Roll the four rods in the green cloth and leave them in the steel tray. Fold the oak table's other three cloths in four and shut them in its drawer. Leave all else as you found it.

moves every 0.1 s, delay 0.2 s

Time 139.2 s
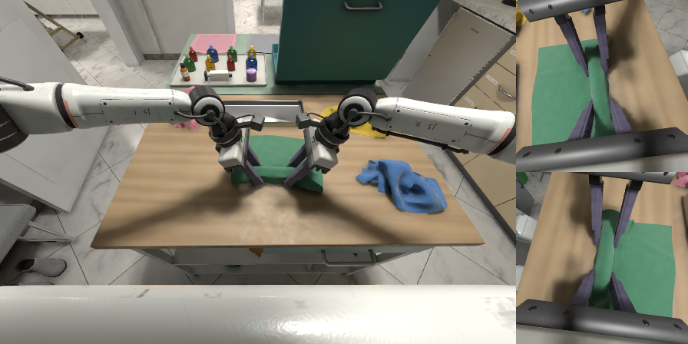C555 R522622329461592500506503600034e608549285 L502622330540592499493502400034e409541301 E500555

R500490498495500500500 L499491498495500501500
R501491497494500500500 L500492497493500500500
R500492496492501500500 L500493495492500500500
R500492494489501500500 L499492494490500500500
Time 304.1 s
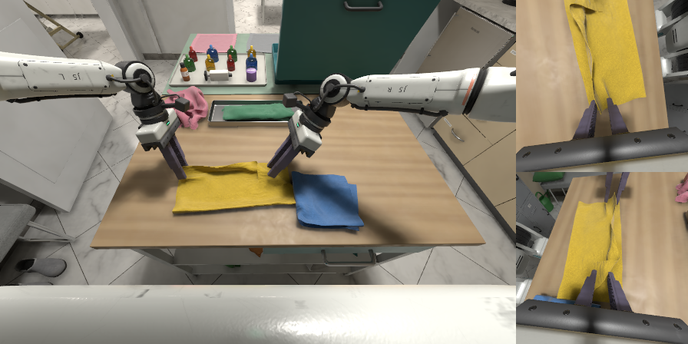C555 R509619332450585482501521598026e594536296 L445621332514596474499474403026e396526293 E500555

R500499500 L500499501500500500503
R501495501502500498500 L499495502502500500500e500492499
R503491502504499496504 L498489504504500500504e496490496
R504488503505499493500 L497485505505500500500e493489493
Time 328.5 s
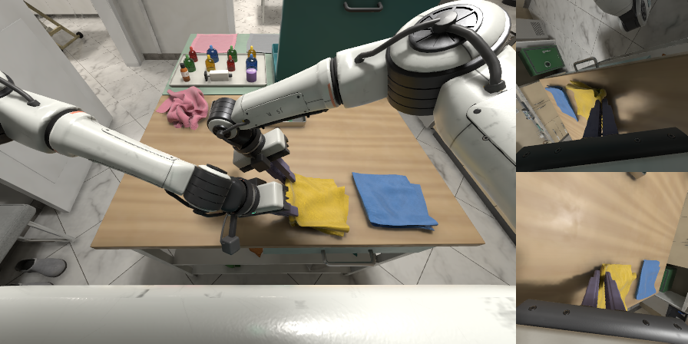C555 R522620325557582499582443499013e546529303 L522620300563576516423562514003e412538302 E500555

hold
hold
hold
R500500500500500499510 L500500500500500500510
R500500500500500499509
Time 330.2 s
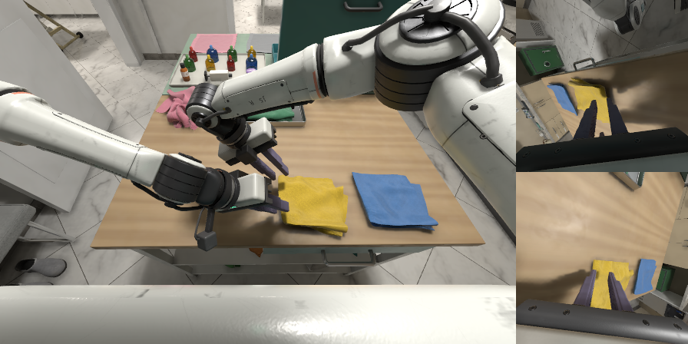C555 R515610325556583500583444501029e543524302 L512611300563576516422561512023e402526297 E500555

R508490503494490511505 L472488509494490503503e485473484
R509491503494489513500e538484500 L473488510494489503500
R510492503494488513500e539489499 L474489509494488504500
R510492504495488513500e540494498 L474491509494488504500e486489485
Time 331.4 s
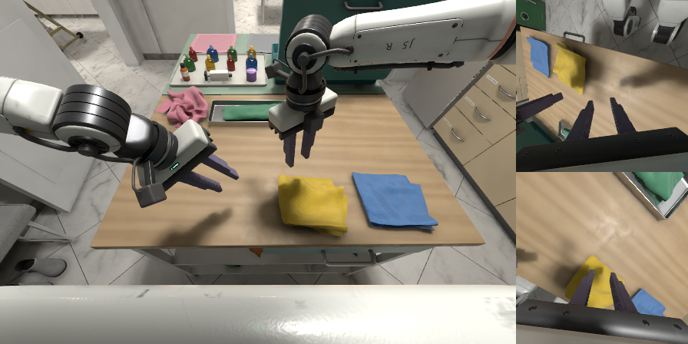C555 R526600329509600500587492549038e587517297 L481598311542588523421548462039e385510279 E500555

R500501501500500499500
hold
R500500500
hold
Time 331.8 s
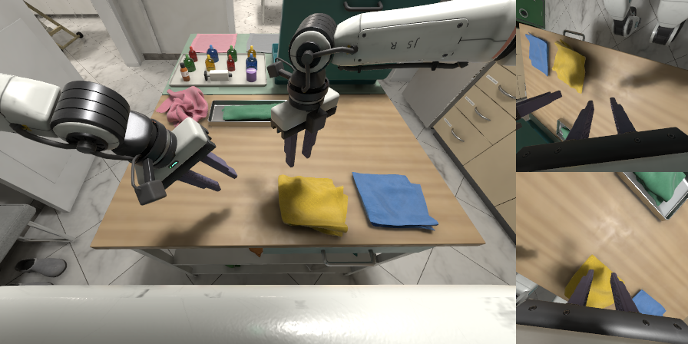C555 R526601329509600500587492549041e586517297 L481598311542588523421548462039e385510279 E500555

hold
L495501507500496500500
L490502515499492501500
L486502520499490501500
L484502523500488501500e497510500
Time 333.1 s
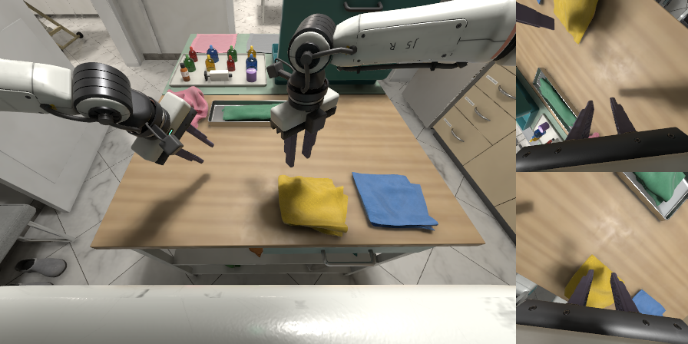C555 R526601329509600500587492549041e586517297 L462601340523589541450546427039e384515281 E500555

L478503531503483499500e505503506
L479503530503483498500
L480503529504484498500
L482502527504485498500
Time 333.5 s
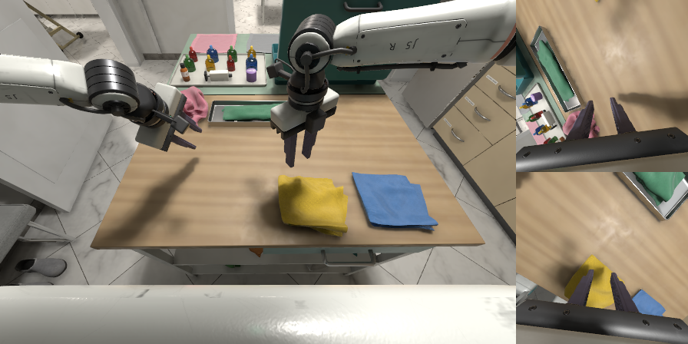C555 R526601329509600500587492549041e586517297 L453603354512587549472550418039e386516283 E500555

L484502524504486498500
L485502522504487498500
L487502518503490498500
L490501515503492499500
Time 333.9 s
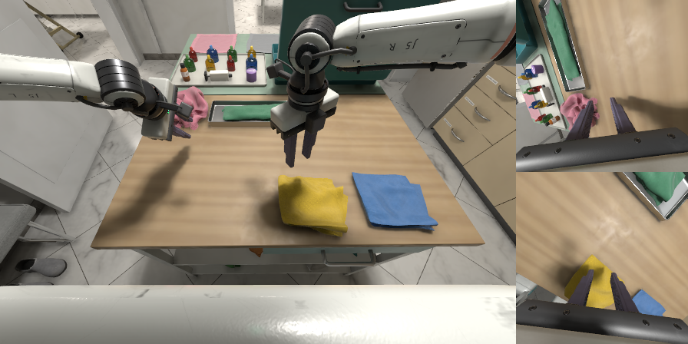C555 R526601329509600500587492549041e586518297 L445604365504583555492555417039e388519286 E500555

L495501508
L499500502501499500500
hold
L500500500
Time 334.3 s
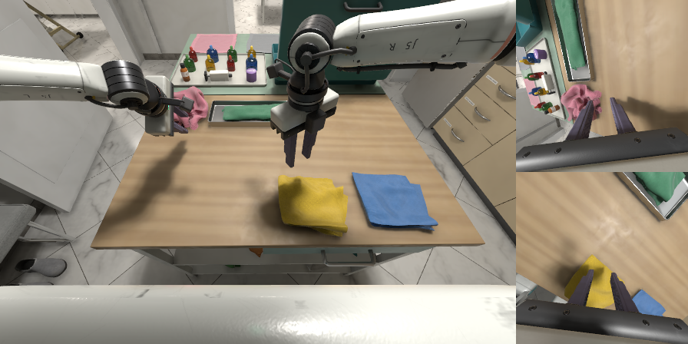C555 R526601329509600500587492549041e586517297 L443604369500582557499557418039e388521287 E500555

R500500500500499501500 L500500501500499499500
R498498499500496504500 L500502502499495497500
R496496498499493507500 L500503504498491494500e504499503
R495494497499491510500 L500504505497488492500
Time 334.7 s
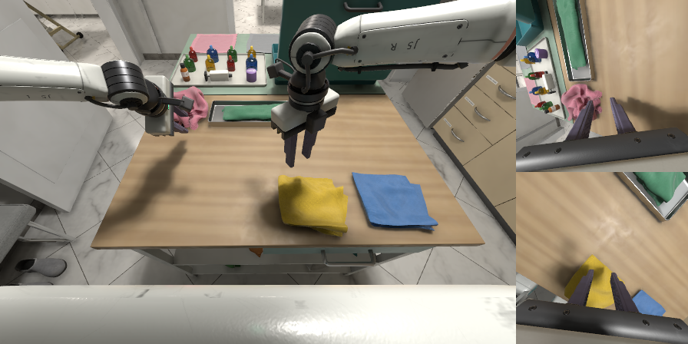C555 R526600329506600500586494552041e588518297 L443605370500582557503557418039e389521287 E500555

R495493497500489512500 L500504506497486491500
R495493497501488512500 L500504507497485490500
R494493497501488512497 L500504507497485490500
R493493497502488512500 L500504507498485491500
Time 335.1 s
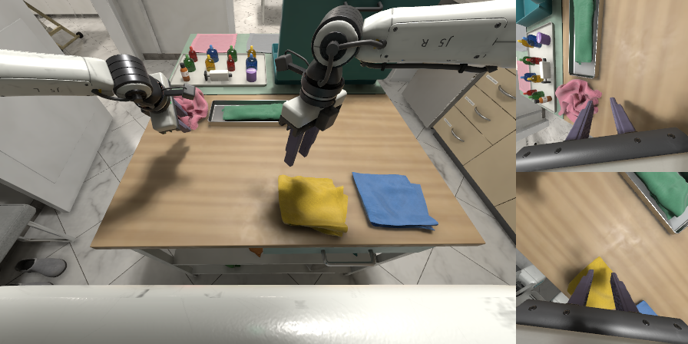C555 R523597327490599500576507565041e596520293 L443606373500585553528551418039e391522289 E500555

R494493497502488512500 L499505506498485491500
R494493497503488512500 L500504506497484491500
R494493497503489512500 L500505507497484491500
R494494497503489512500 L500505507497485491500
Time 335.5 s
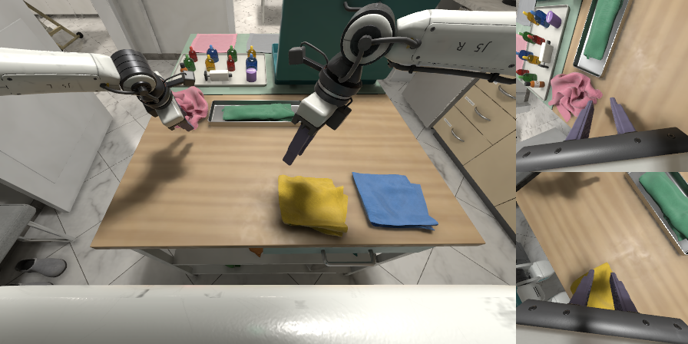C555 R521594326472596501560517578038e605524288 L443608375500587549553542426039e393525291 E500555

R494494497504489512500 L499505506497484491500
R494493496505489512500 L499504507498484492500
R494493497506489513500 L500504507498484492500
R494493497506490513500 L500504506497484492500
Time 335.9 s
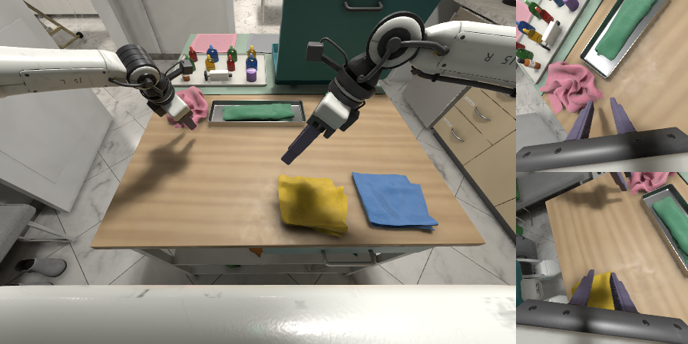C555 R518591325455589501542521588038e612529283 L443610379501589545574530440039e396527293 E500555

R494493497506490512500 L500504507497484493500e509500505
R494493497507490512500 L500505507497484493500
R494493497507491512500 L499504507497484493500
R494493497507491512500 L500504507497484493500
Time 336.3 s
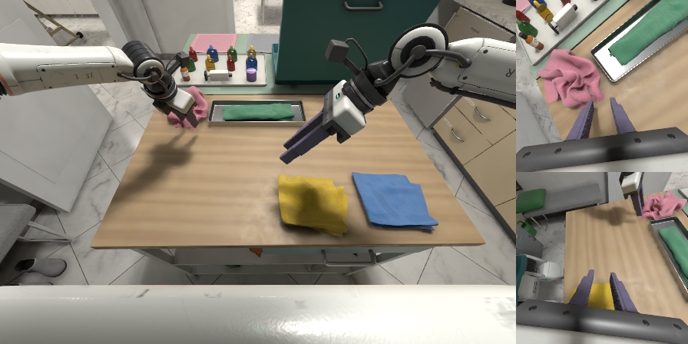C555 R515588323438579501524517596038e617535278 L443612381500591541590518460039e400529296 E500555

R494493497508491512500e509509489 L499505507498483493500
R495494497508492512500 L500505506498484493500
R495494497508493511497 L500504506498485494500
R495495498507494510500 L500503505498487495500
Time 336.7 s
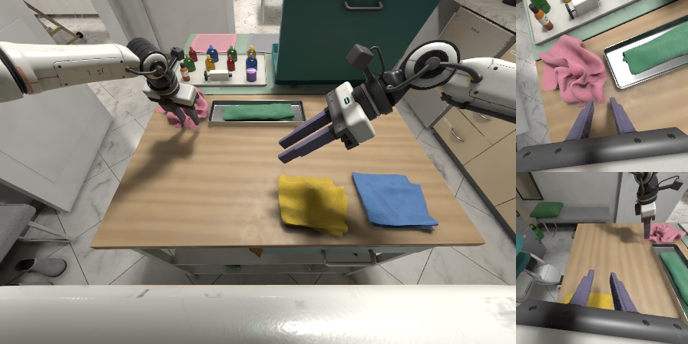C555 R513585322425566501509508599038e621540273 L442614384501593537598506484039e403531298 E500555

R496496499506495508500 L500502504498490496500
L500502502499494498500
R499499499
R500500499500500500500
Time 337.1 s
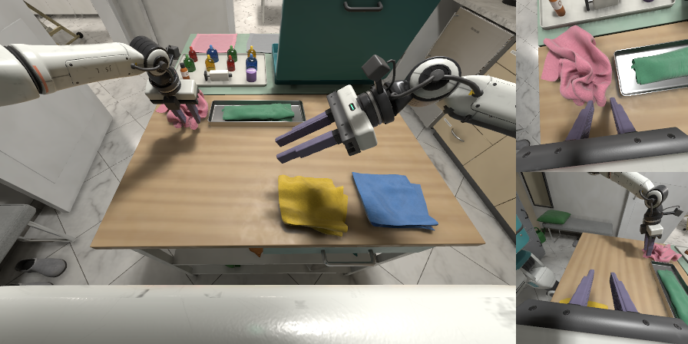C555 R511583321418558501501500600038e622544271 L443615386501594534600500499039e406533300 E500555

R500500500
hold
hold
L500504501
L500509503500500500497
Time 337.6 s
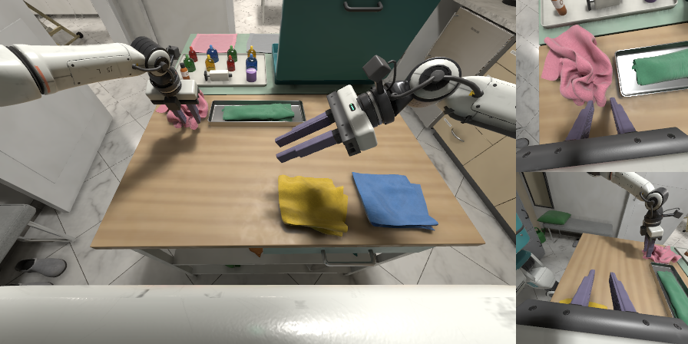C555 R511583321418558501501500600035e622544271 L442616386500594534600500499039e406533300 E500555

L501513504
L501514503
L501513503
L500511503
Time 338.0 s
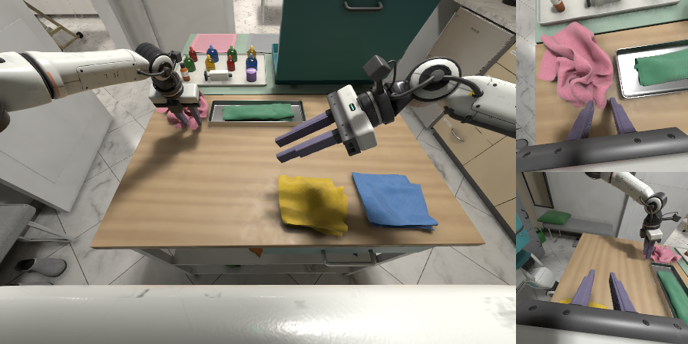C555 R511583321418558501501500600035e622544271 L443621387500594534600500499039e409536301 E500555

L499507501500500500493
L498502500500500500488
L497500500
L497500500500500500490
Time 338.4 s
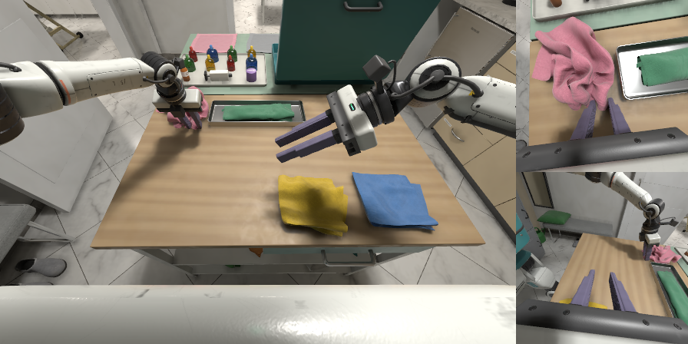C555 R511583321418558501501500600035e622544271 L442624388500594534600500499024e410538301 E500555

L496500500500500500490
L497500501500500500496
L497500500
L497500500500500500495
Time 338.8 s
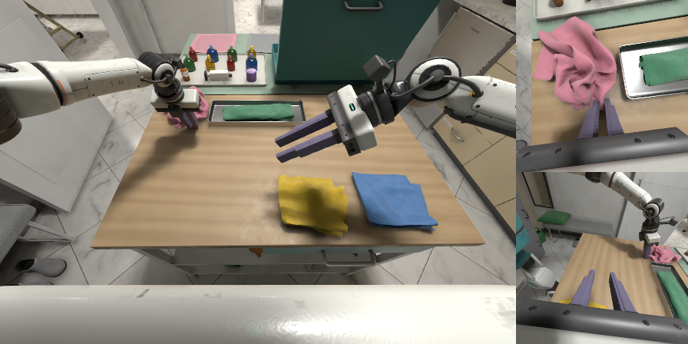C555 R511583321418558501501500600035e622544271 L441624388500594534600500499011e409538301 E500555

L496500500500500500495
L497500500
hold
L500498499
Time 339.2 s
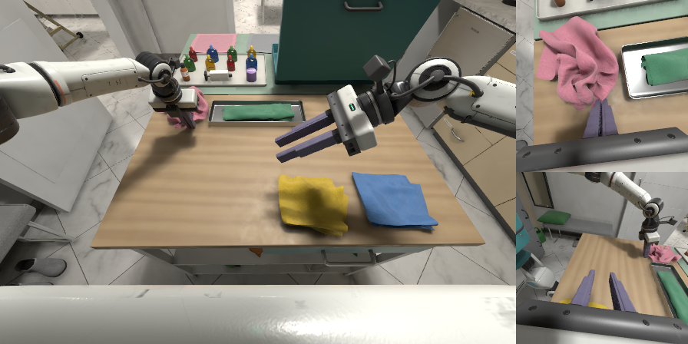C555 R511583321418558501501500600035e622544271 L440624388500594534600500499003e408538300 E500555

L500491496
L500482493
L500475491
L501473489
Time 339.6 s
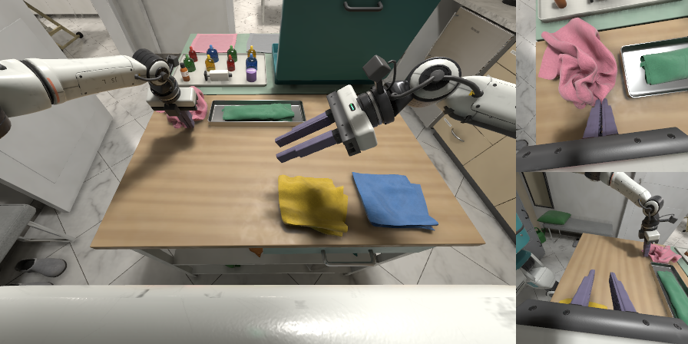C555 R511583321418558501501500600035e622544271 L439619387500594535600500499003e406535299 E500555

L500475490
L500480492
L500489495
hold
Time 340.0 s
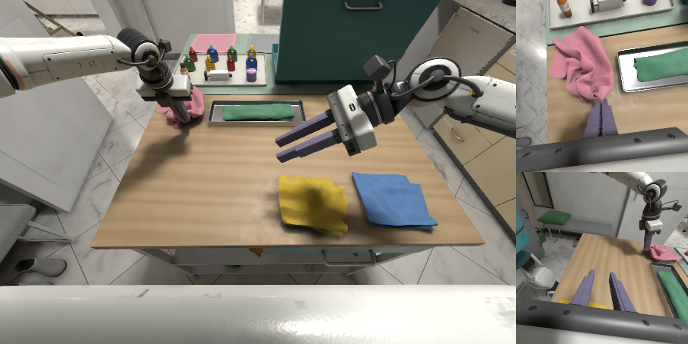C555 R511583321418558501501500600035e622544271 L439609382500594535600500499003e401529297 E500555

hold
hold
hold
R500499500500500501500 L499489497501503500500
R500499500500500502500 L498477493502506500500
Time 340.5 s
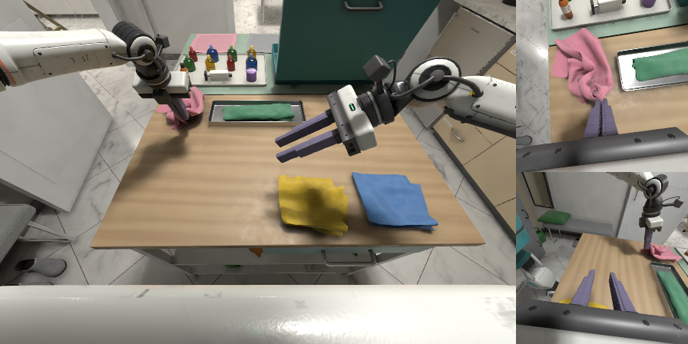C555 R511583321418558501501500600035e622544271 L440608382500594534600500499003e400529296 E500555

R501498500500500502500 L497469491503508501500
R501498500500500502500 L497467490503509501500e484484486
R501498500500500503500 L497463489503510501500e484481484
R501497500500500503500 L496460488504511501500
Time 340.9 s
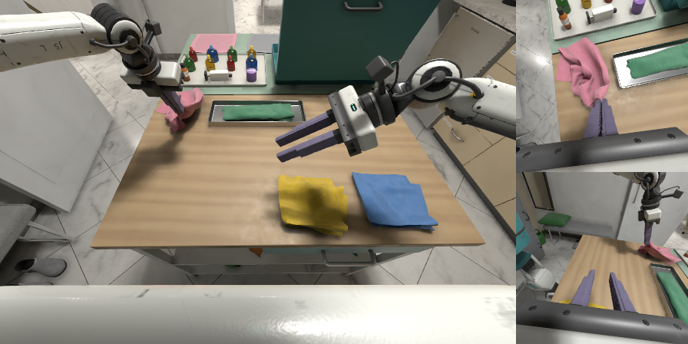C555 R511582321417555501501500600035e623544270 L438596378504592538599501488003e394523291 E500555

R501497500500500503500 L496458487504511501500
R500498500500500503500 L496457487504512501500
R500498500500500503500 L496456486504512502500
R501497500500500503500 L497456486504513502500
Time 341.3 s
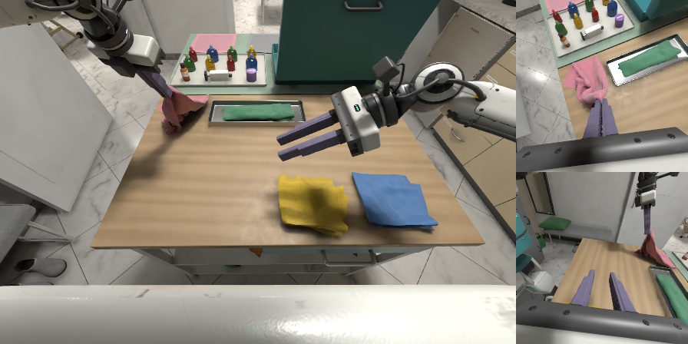C555 R512581321414551501501500600035e623546268 L437577373509590543596504471003e386517283 E500555

R501497500500500503500 L498457486503513501500
R501497500500500504500 L499458485503513502500
R501497500500500504500 L500459485503514502500
R501497500500500504500 L501459484502515501500e495490488
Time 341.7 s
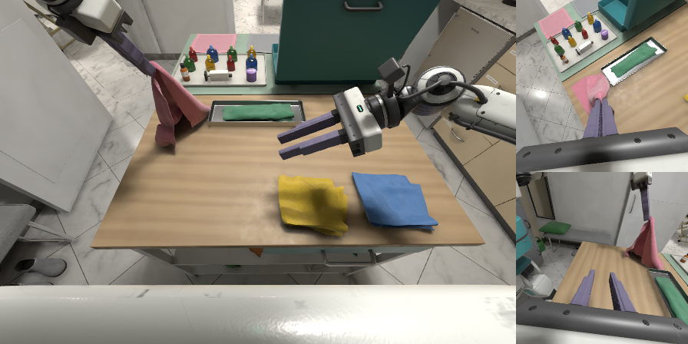C555 R512580321412547501501500600035e624547267 L435558366516587546588509453003e381513276 E500555

R501497500500500504500 L502459483502516501500e497489489
R501497500500500504500 L504459483503516501500
R501497500500500503500 L506460482503517500500
R500497500500500503500 L507461481503517500500
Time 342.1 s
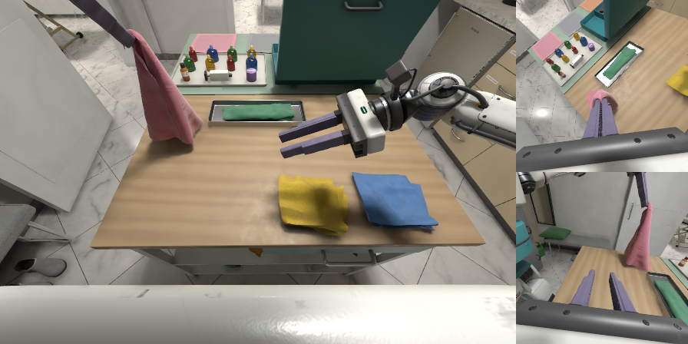C555 R512578321409541501501500600035e625549265 L436539359525586545574513434003e379509271 E500555

R500497500500500504500 L508464482503517500500
R501497500500500504500 L509467482504517500500
R501498500500500503500 L510472482504516500500
R501497500500500503500 L511477482504515500500
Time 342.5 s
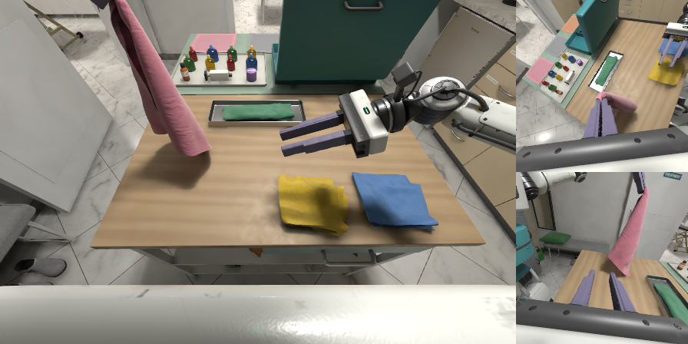C555 R513577321407536501501500600035e625550264 L440523350537583541554517417003e379506269 E500555

R501497500500500504500 L515481483503515500500
R501497500500500504500 L518484483503515500500
R501498500500500503500 L521486483502515500500e505492502
R501498500500500503500 L524488483502515500500
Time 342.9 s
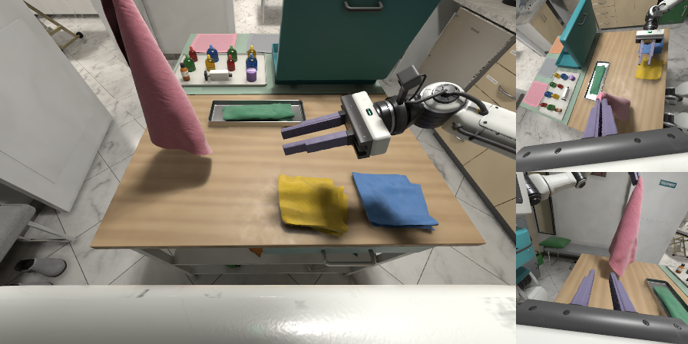C555 R513576321405531501501500600035e625552263 L446514342546581536533522408003e380504269 E500555

R501498500500500503500 L526489484501514499500
R500498500500500502500 L526490484501513499500
R500498500500500502500 L525491485501512499500
R500498500500500502500 L523492486501511498500
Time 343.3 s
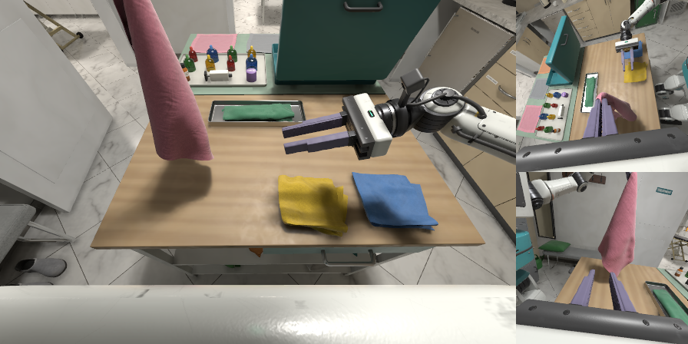C555 R513575321404527501501500600035e625553262 L457509335554580527513524404003e383502271 E500555

R501498500500500502500 L520493489501509498500
R501498500500500502500 L515495492501507498500
L508497495
L503499498
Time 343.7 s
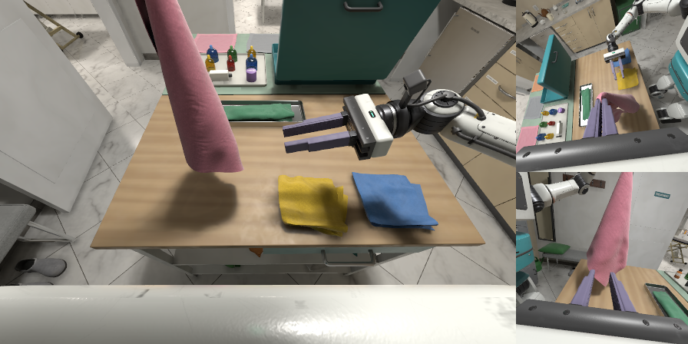C555 R514574321403524501501500600035e626553262 L465506330559578521500526403003e385501274 E500555

hold
hold
hold
hold
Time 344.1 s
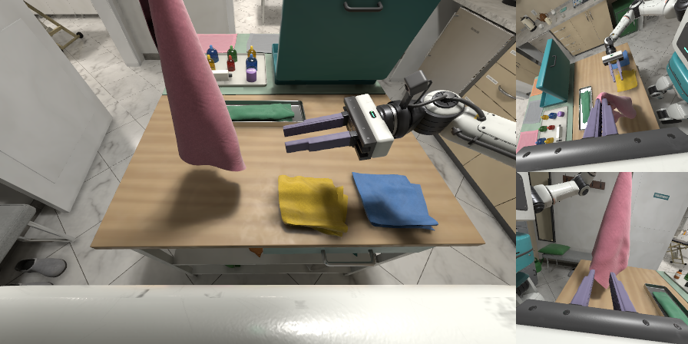C555 R514574321403524501501500600035e626554262 L466505329559578520499526403003e385501274 E500555

hold
hold
hold
hold
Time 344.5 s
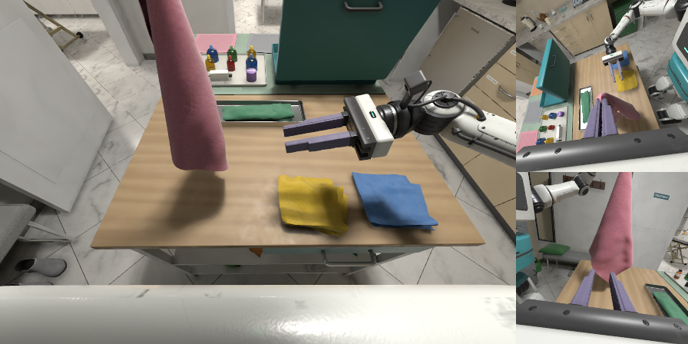C555 R514574321403524501501500600035e626554262 L466506329559578520499526403003e385501274 E500555

hold
hold
hold
hold
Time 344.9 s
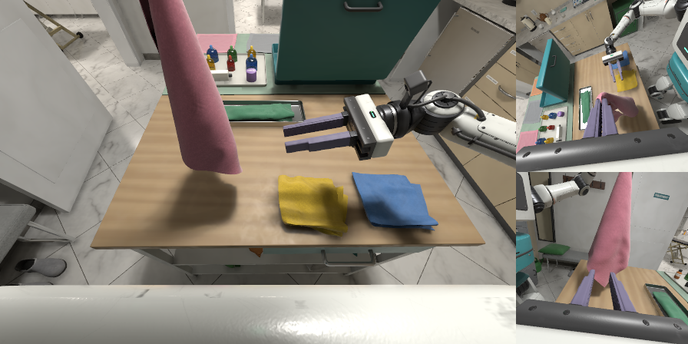C555 R514574321403524501501500600035e626554262 L466506329559578520499526403003e385501274 E500555

hold
hold
hold
hold
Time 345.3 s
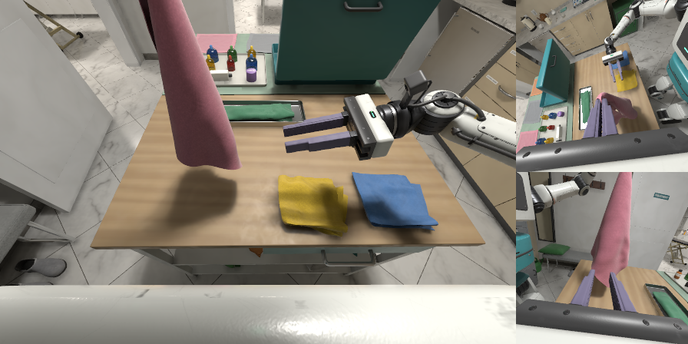C555 R514574321403524501501500600035e626554262 L466506329559578520499526403003e385501274 E500555

hold
hold
hold
hold
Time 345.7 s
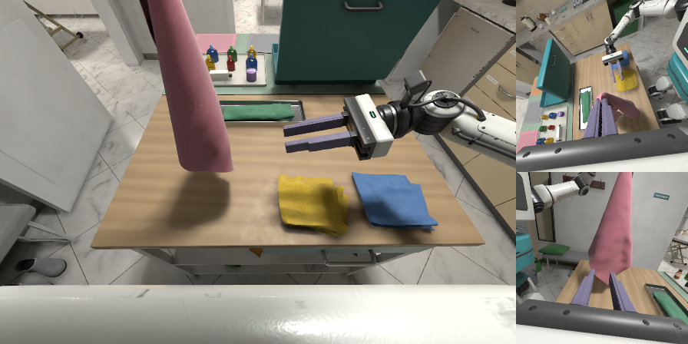C555 R514574321403524501501500600035e626554262 L466505329559578520499526403003e385501274 E500555

hold
hold
hold
hold
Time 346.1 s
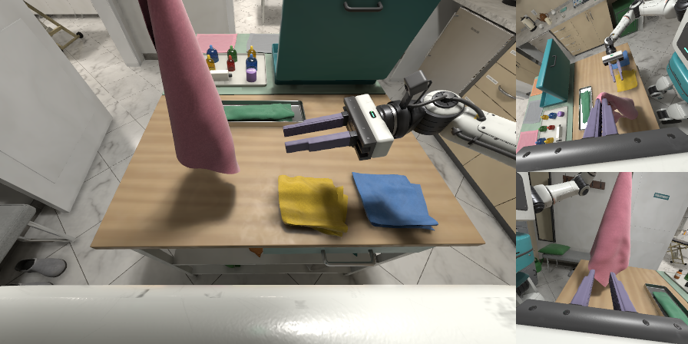C555 R514574321403524501501500600035e626554262 L466505329559578520499526403003e385501274 E500555

hold
hold
hold
hold
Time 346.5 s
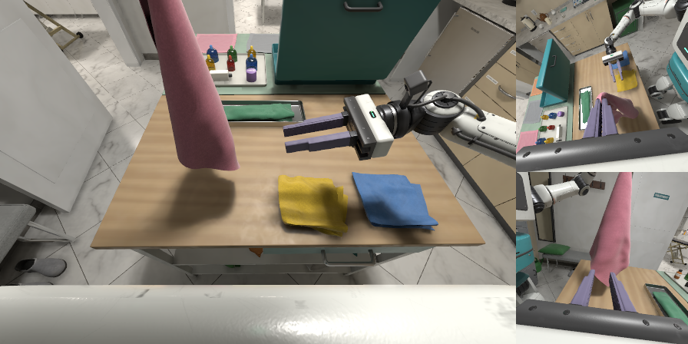C555 R514574321403524501501500600035e626554262 L466506329559578520499526403003e385501274 E500555

hold
hold
hold
hold
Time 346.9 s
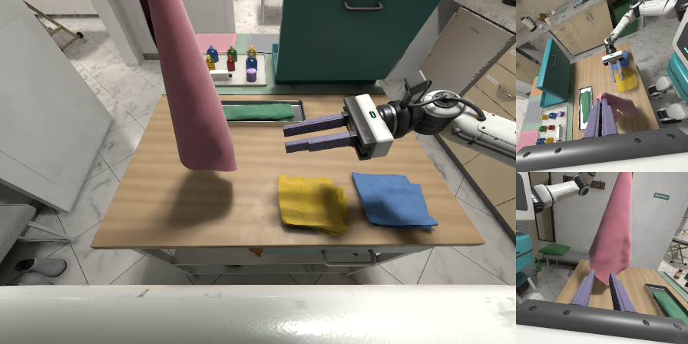C555 R514574321403524501501500600035e626554262 L466505329559578520499526403003e385501274 E500555

hold
hold
hold
hold
